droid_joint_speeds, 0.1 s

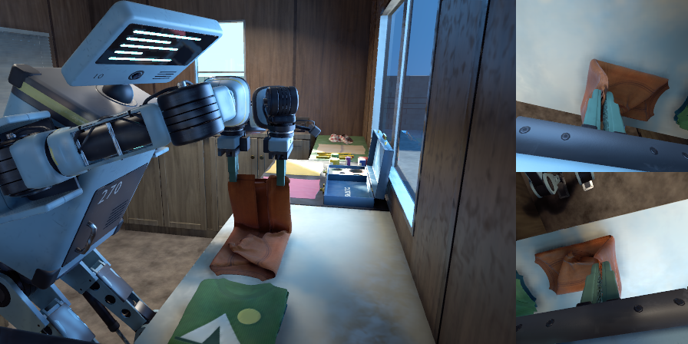R joints 137 0 -90 96 -74 86 -81, 389 100 980, 0 5 -100, 5 100 5, 4. L joints 122 21 -75 91 -90 108 67, 521 88 979, 0 5 -100, -6 -100 -5, 6. Torso joints 359. Base. Camera 606 -828 1256, -15 95 -27, 99 16 -1

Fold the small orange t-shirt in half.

[-0.07, 0.40, 0.00, 0.50, -0.14, -0.17, 0.10, 0.99, 0.02, -0.32, -0.12, -0.17, -0.07, 0.03, 0.14, 0.93, 0.000, 0.000, 0.000, 0.00]
